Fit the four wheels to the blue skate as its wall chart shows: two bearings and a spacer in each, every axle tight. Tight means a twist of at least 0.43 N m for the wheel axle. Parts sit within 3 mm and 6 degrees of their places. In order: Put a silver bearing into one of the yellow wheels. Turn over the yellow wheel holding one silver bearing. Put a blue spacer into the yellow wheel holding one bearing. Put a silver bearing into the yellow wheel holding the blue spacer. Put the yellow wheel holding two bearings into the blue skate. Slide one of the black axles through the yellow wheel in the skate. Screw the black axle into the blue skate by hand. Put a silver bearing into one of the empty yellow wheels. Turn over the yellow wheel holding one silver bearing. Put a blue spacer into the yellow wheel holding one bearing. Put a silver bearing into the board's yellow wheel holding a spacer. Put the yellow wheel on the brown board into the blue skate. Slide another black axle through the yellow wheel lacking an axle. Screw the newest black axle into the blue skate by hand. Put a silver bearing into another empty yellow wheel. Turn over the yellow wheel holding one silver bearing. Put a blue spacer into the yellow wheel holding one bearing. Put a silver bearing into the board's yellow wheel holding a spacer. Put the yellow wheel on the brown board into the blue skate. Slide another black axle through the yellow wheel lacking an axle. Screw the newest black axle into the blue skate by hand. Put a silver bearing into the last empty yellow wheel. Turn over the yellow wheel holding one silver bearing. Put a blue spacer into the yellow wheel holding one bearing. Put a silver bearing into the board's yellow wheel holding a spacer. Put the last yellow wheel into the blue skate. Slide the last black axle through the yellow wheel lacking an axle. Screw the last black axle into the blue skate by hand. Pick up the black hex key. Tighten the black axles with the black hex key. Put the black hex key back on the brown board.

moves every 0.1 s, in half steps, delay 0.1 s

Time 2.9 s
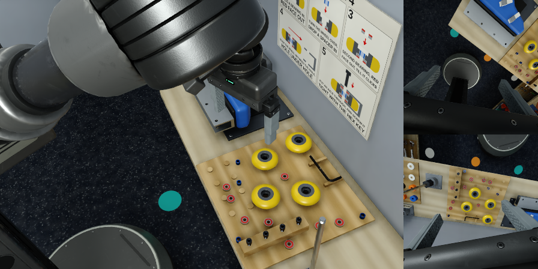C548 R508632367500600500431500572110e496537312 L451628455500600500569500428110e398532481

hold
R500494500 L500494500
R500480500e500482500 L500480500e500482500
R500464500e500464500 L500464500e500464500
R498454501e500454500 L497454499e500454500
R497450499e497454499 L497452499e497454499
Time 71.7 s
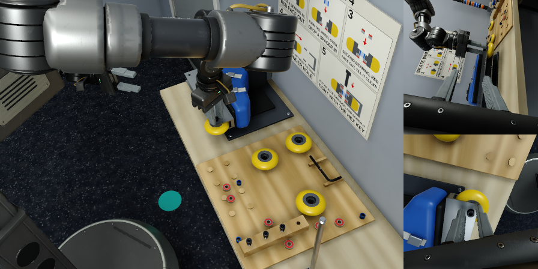C548 R491700437500600500440500420021e521605391 L435684467591500459500600500046e328637505

R500498500500380500500
R500500500500380500500
R500500500500382500500
R500500500500382500500e502482510
R500498500500382500500
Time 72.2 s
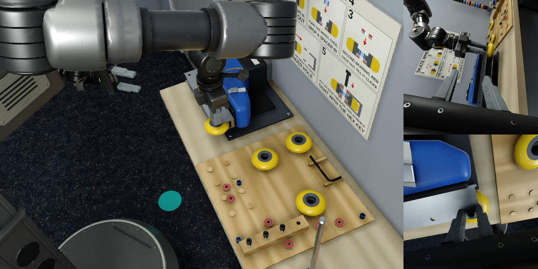C548 R491700437500600500546500411021e521601394 L435684467591500459500600500046e328637505

R500498500500382500500
R499500498500380500500
R500500500500380500500e501482513
R500500500500380500500
R500500500500382500500
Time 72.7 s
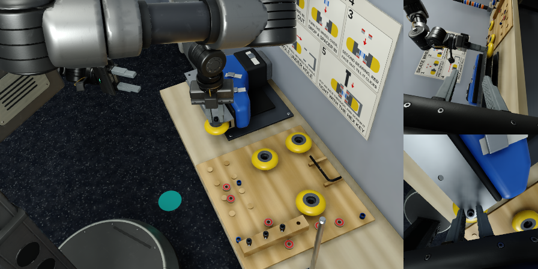C548 R491700437500600500600500503021e522596397 L435684467591500459500600500046e328637505

R500500500500384500500
R500500500500390500487e499482513
R500498500500430500500
R498498501500476500500
R499500498498496501500
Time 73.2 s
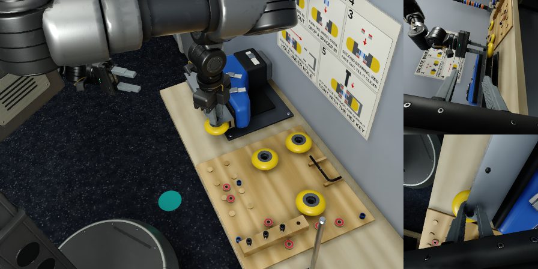C548 R491700437500600500555500584018e522592400 L435684467591500459500600500046e328637505

R500500500
hold
R500500500500508500500
R500500500500550500500
R500500500500596500500
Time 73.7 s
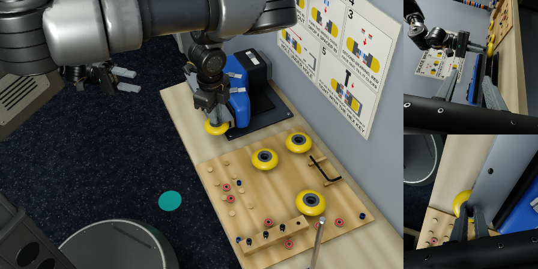C548 R491700437500600499555500584012e522592400 L435684467591500459500600500046e328637505

R500500500502616499500
R500500500502618499500e501516487
R500500500500618500500
R500500500500618500500
R500500500500618500500
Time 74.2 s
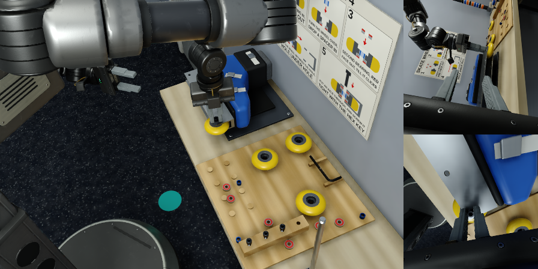C548 R491700437500600500600500497012e522597396 L435684467591500459500600500046e328637505

R500500500500620500500e499512492
R500500500500620500500
R500500500500618500500
R500500500500618500500
R500500500500618500500e498512495
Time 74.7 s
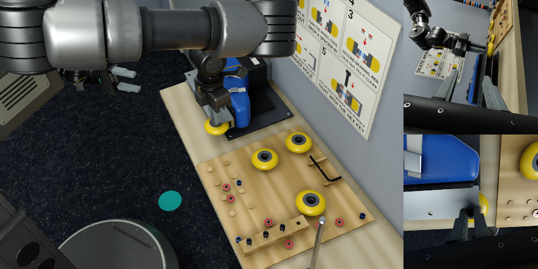C548 R491700437500600500540500409012e522601393 L435684467591500459500600500046e328637505

R500500500500620500500
R500500500500618500500
R500500500500618500500
R500500500500618500500e498512495
R500500500500618500500
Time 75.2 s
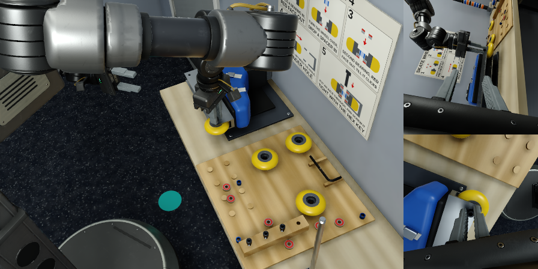C548 R491700437500600500435500424012e521605391 L435684467591500459500600500046e328637505

R500500500500618500500
R500500500500618500500
R500500500500618500500e497510497
R500500500500618500500
R500500500500610500500
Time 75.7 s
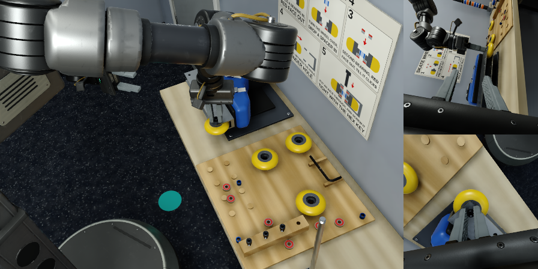C548 R491700437500600500403500526012e520609389 L435684467591500459500600500046e328637505

R500500500500570500500
hold
R500500500500504500500
hold
hold
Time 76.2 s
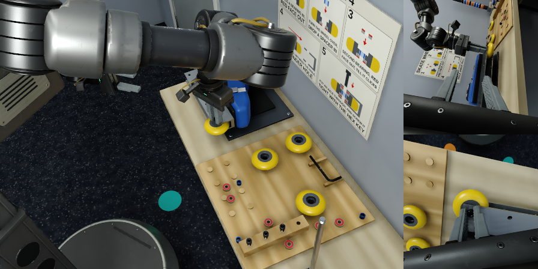C548 R491700437500600500430500571012e519611388 L435684467591500459500600500046e328637505

R500500500500498500515
R500500500500500500509
R500500500500500500500
hold
hold
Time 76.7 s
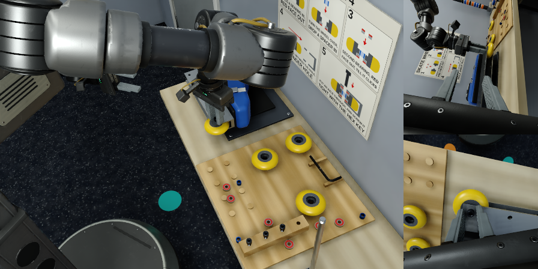C548 R491700437500600500430500571021e519611388 L435684467591500459500600500046e328637505

hold
R500500500500492500500
R500500500500450500500
R500500500500406500500e503486507
R500500500500386500500
R498498501500382500500
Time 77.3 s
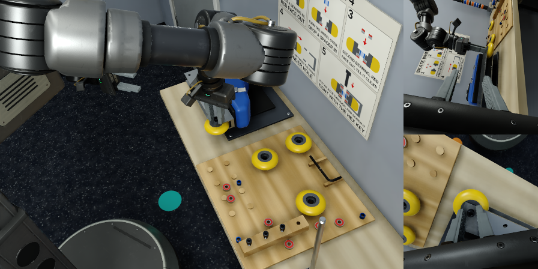C548 R491700437500600500409500541021e520609389 L435684467591500459500600500046e328637505

R500498500500382500500
R500500500500382500500e504484509
R500500500500382500500
R498500501500382500500
R500498500500382500500
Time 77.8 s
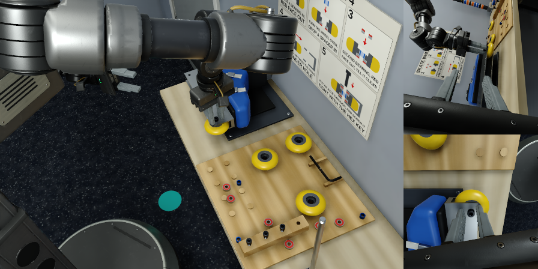C548 R491700437500600500423500436021e521605391 L435684467591500459500600500046e328637505

R500498500500380500500e504482509
R500500500500380500500
R500500500500382500500
R500500500500382500500
R500500500500382500500e504480509
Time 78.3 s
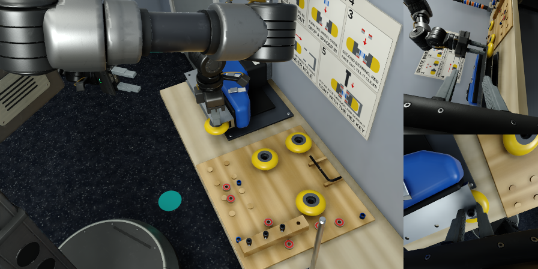C548 R491700437500600500525500403021e521602393 L435684467591500459500600500046e328637505

R500498500500382500500
R500498500500382500500
R500500500500380500500
R500500500500380500500e502482510
R500498500500382500500
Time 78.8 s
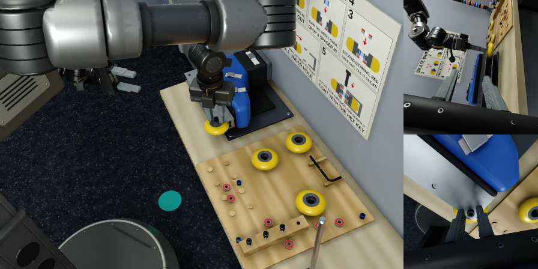C548 R491700437500600500598500480021e522598396 L435684467591500459500600500046e328637505

R500498500500382500500
R499500498500380500500e501478513
R499500498500388500487
R500498500500432500500
R500500500498476501500
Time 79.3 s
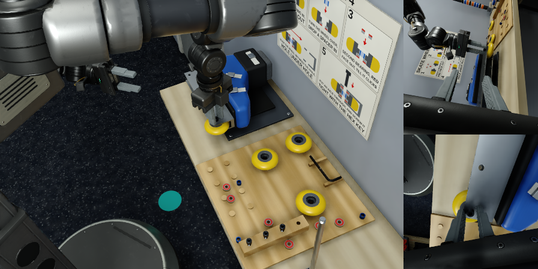C548 R491700437500600500562500579021e522592400 L435684467591500459500600500046e328637505

hold
R500500500500508500500
R500500500500550500500
R500500500500596500490
R500500500502614499500
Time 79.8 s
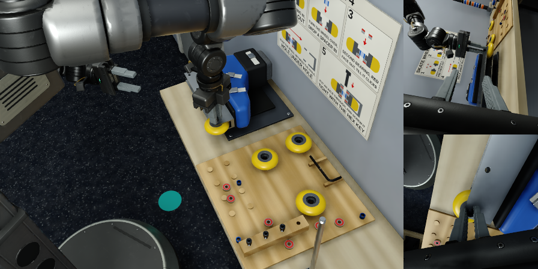C548 R491700437500600499566500575012e522593400 L435684467591500459500600500046e328637505

R500500500502618499500
R500500500500618500500e500516489
R500500500500620500500
R500500500500620500500
R500500500500618500500e499512492
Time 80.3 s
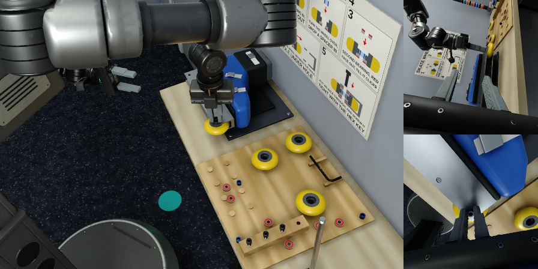C548 R491700437500600500597500474012e522598395 L435684467591500459500600500046e328637505

R500500500500618500500
R500500500500618500500
R500500500500618500500
R500500500500618500500e499512492
R500500500500618500500
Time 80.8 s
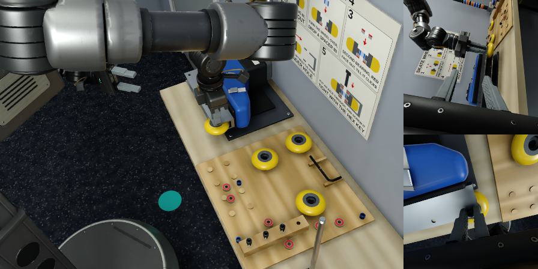C548 R491700437500600500519500402012e521602392 L435684467591500459500600500046e328637505

R500500500500618500500
R500500500500620500500
R500500500500618500500e498508496
R500500500500618500500
R500500500500618500500
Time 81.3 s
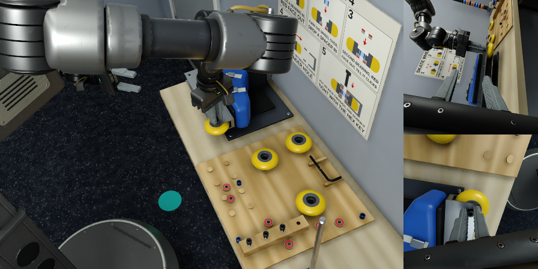C548 R491700437500600500420500441012e521605390 L435684467591500459500600500046e328637505

R501500502500618500500
R501500502500618500500
R501500502500618500500
R501500502500610500500e498508495
R501500502500568500500
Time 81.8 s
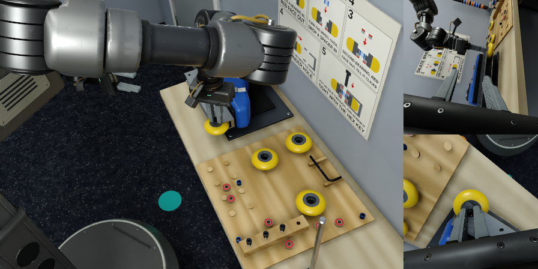C548 R491700437500600499412500547012e520610389 L435684467591500459500600500046e328637505

hold
R501500502502504499500
hold
hold
R500500500500498500515
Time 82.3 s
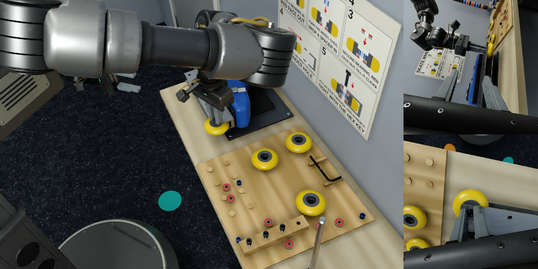C548 R491700437500600500430500571012e519610388 L435684467591500459500600500046e328637505

R501500502500498500509
hold
hold
hold
R499500498
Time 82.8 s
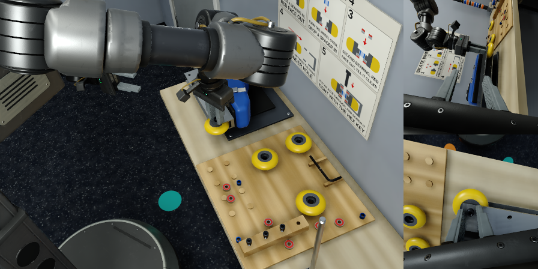C548 R491700437500600500430500571021e519610388 L435684467591500459500600500046e328637505

R499500498500492500500
R500500500500450500500
R500500500500406500500
R500500500500386500500
R500500500500382500500e506482508
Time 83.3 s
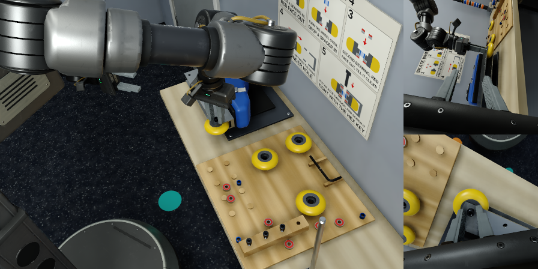C548 R491700437500600500409500541021e520609389 L435684467591500459500600500046e328637505

R500498500500380500500
R498498501500382500500
R497500499500380500500
R500500500500382500500
R500498500500382500500e504482509
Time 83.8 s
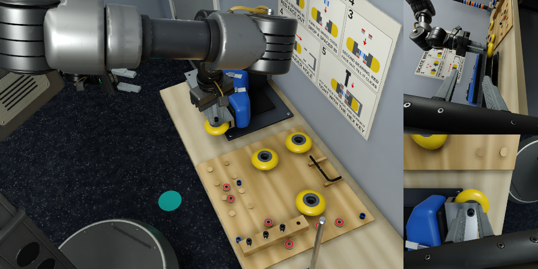C548 R491700437500600500424500435021e521606391 L435684467591500459500600500046e328637505

R500498500500382500500
R500500500500382500500
R500500500500380500500
R500500500500380500500e504480509
R500498500500382500500
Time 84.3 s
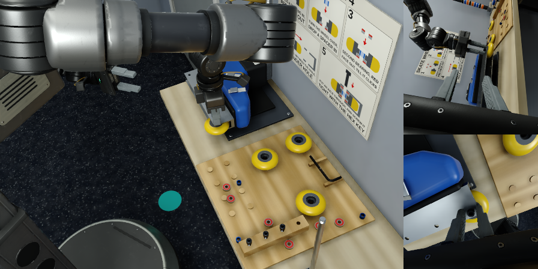C548 R491700437500600500525500403021e521602393 L435684467591500459500600500046e328637505

R500498500500382500500
R500500500500382500500
R500500500501382502500e502482510
R500500500501380502500
R500500500500382500500
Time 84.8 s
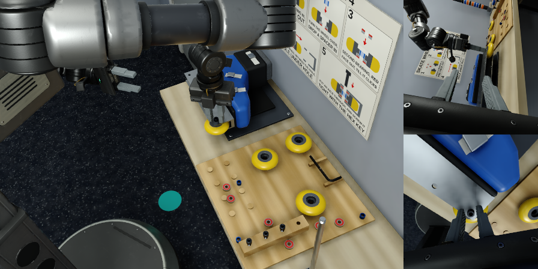C548 R491700437500600500598500481021e522597396 L435684467591500459500600500046e328637505

R500498500500382500500
R499498498500382500500e500478515
R499500498500390500487
R500500500500432500500
R500500500500476500500
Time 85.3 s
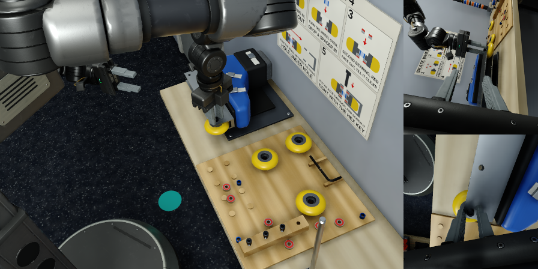C548 R491700437500600500562500579021e522593400 L435684467591500459500600500046e328637505

hold
hold
hold
R500500500500508500495
R500500500500550500500
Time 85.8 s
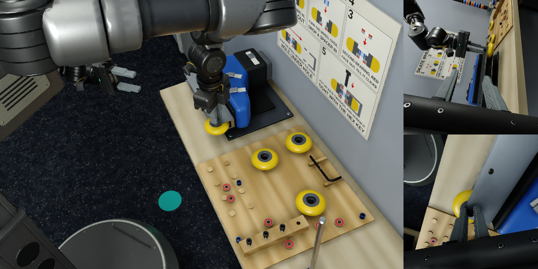C548 R491700437500600500554500584012e522592400 L435684467591500459500600500046e328637505

R500500500500596500500
R500500500500616500500
R500500500500618500500
R500500500500618500500e500510491
R500500500500620500500
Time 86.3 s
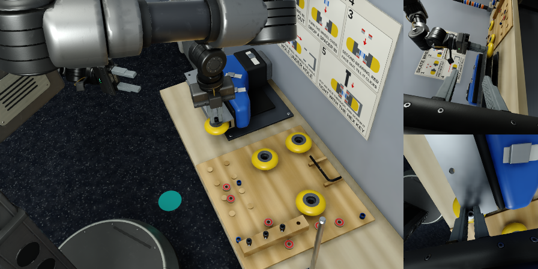C548 R491700437500600500600500508012e522596397 L435684467591500459500600500046e328637505

R500500500500618500500
R500500500500616500500
R500500500500618500500
R500500500500618500500
R500500500500618500500e498510495
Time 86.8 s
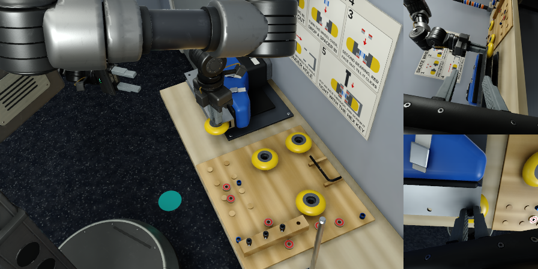C548 R491700437500600500550500414012e522600394 L435684467591500459500600500046e328637505

R500500500500618500500
R500500500500618500500
R500500500500620500500
R500500500500620500500
R500500500500618500500e498510496
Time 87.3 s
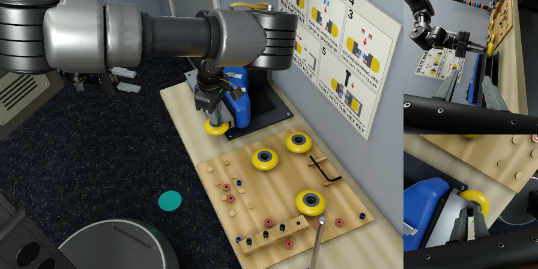C548 R491700437500600500444500417012e521604391 L435684467591500459500600500046e328637505

R500500500500618500500
R500500500500618500500
R500500500500620500500
R500500500500618500500
R501500502500616500500e497508497
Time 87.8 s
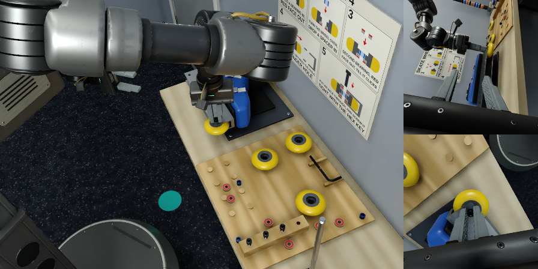C548 R491700437500600500401500515012e520608389 L435684467591500459500600500046e328637505

R501500502500610500500
R501500502500570500500
R501500502500526500500
hold
hold
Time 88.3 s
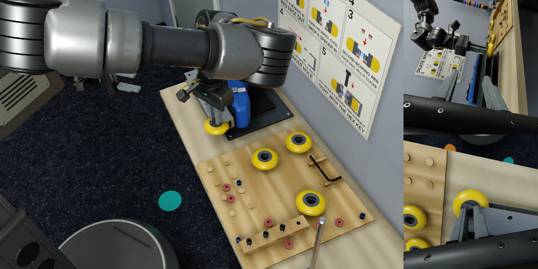C548 R491700437500600499430500571012e519610388 L435684467591500459500600500046e328637505

R501500502502500499514
R501500502502492499509
R501500502500448500500
R501500502500404500500
R501500502500384500500
R499500498500380500500e506482508
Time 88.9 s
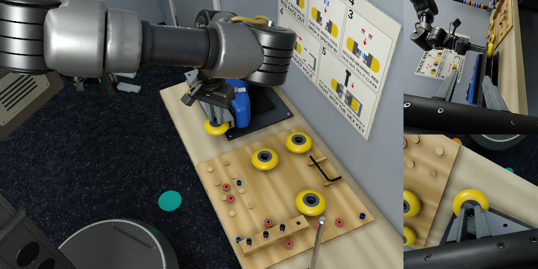C548 R491700437500600500409500542021e520610389 L435684467591500459500600500046e328637505

R499498498500380500500
R500498500500380500500
R498500501500382500500
R498500501500382500500
R500498500500382500500e504480509
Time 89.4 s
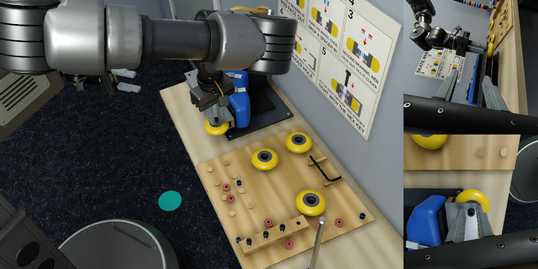C548 R491700437500600500423500436021e521606391 L435684467591500459500600500046e328637505

R500498500500380500500
R500500500500380500500
R499500498500382500500
R500500500501382502500e504482509
R500500500500380500500
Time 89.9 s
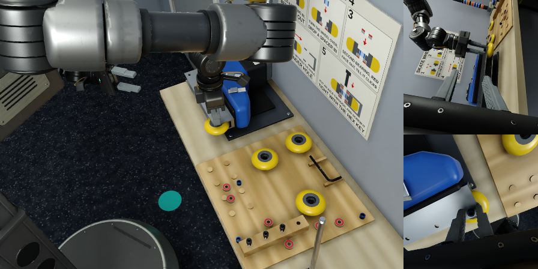C548 R491700437500600500524500403021e521602393 L435684467591500459500600500046e328637505

R500498500500380500500
R500498500500382500500
R500500500500382500500
R499500498500380500500e501480513
R500500500501380502500
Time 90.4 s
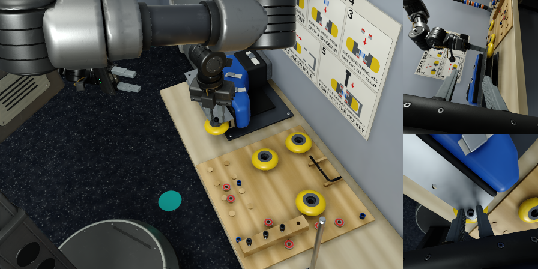C548 R491700437500600500598500480021e522598396 L435684467591500459500600500046e328637505

R500498500500382500500
R500498500500382500500
R500500500500388500487
R500500500500432500500
R500498500500476500500
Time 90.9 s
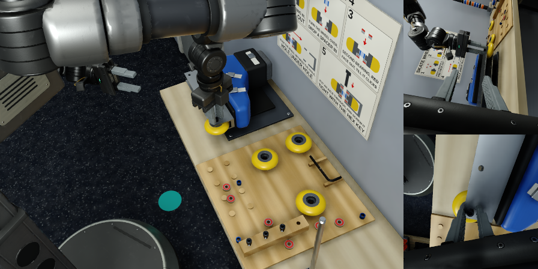C548 R491700437500600500562500579021e522593399 L435684467591500459500600500046e328637505

hold
R500498500500508500500e501494502
R500500500500550500500e501500497
R500500500500596500500
R500500500500616500500
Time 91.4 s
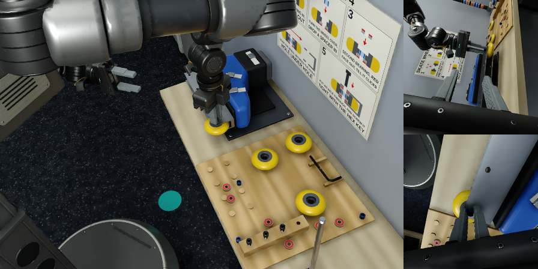C548 R491700437500600500565500576012e522593399 L435684467591500459500600500046e328637505

R500500500500620500500
R500500500500620500500
R500500500500618500500e500512491
R500500500500618500500
R500500500500620500500
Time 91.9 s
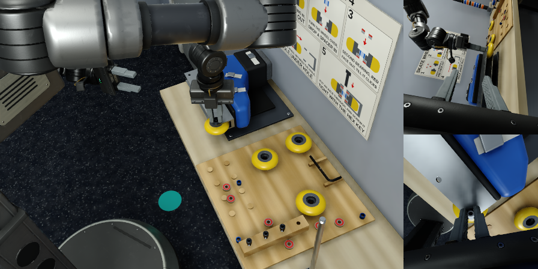C548 R491700437500600500597500475012e522598396 L435684467591500459500600500046e328637505

R500500500500618500500
R500500500500620500500
R500500500500618500500e498510495
R500500500500620500500
R500500500500620500500
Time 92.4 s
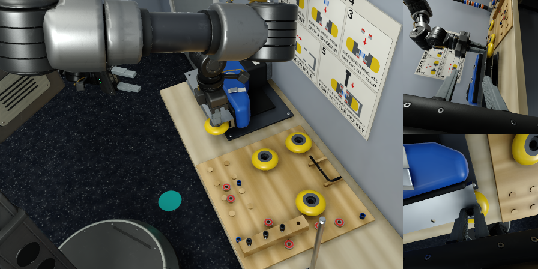C548 R491700437500600500520500402012e522602393 L435684467591500459500600500046e328637505

R500500500500618500500
R500500500500620500500
R500500500500618500500e497510497
R500500500498618501500
R500500500498618501500
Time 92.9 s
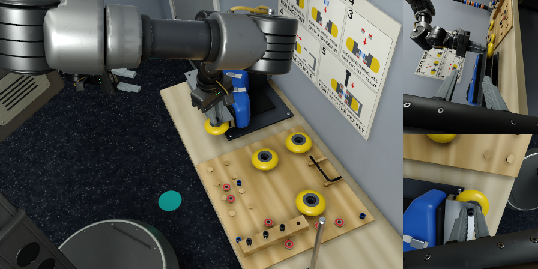C548 R491700437500600501420500440012e521606390 L435684467591500459500600500046e328637505

R500500500500618500500
R500500500500618500500
R500500500500618500500e498510495
R500500500500610500500
R500500500500570500500
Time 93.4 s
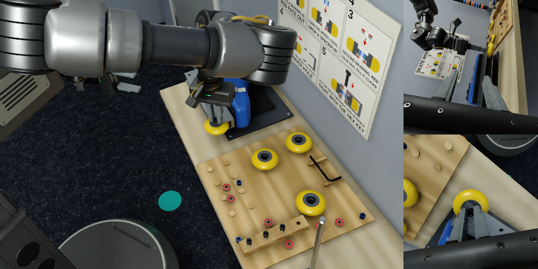C548 R491700437500600500411500546013e520610389 L435684467591500459500600500046e328637505

R500500500500526500500
R500500500500504500492
hold
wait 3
R500500500500500500514
R500500500500500500512
